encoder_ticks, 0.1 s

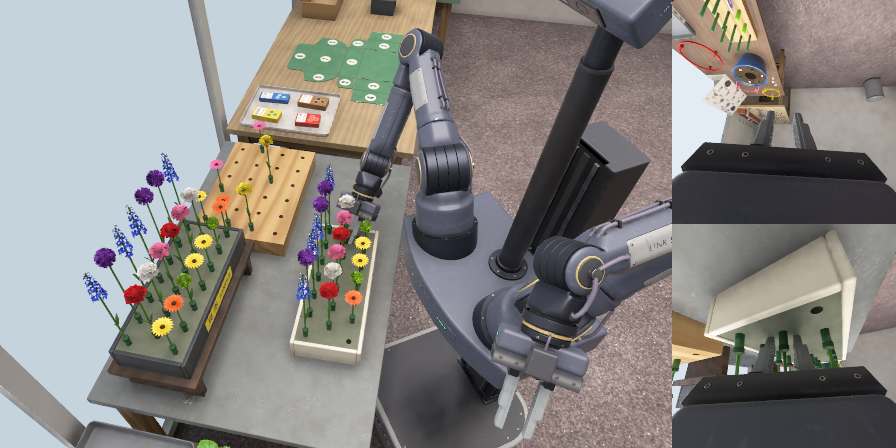R joints 109 51 39 133 30 7 -153, 246 -323 823, 53 40 -75, -59 81 1, 25. L joints 13 -34 15 126 -49 57 57, 300 369 1234, 51 51 -69, -71 71 0, 26. Torso joints 576. Base. Camera 618 503 1914, -25 -61 -75, -93 37 1
3290,2624,2495,3561,2389,2128,310,25,2192,1659,2217,3483,1486,2699,2702,26,576,0,0,2048

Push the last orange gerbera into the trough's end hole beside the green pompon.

3311,2576,2495,3567,2386,2175,318,25,2192,1659,2217,3483,1486,2699,2702,26,576,0,0,2048
